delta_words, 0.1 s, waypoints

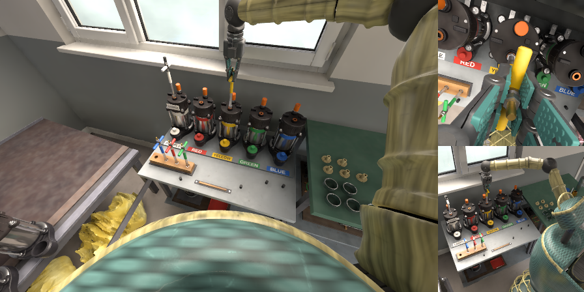R 62 354 723, 0 100 0, 96 0 -29, 12. Base. Camera 822, 0 77 64, 100 0 0

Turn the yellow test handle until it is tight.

R right 1 tipaway 0 open 16 B500500500
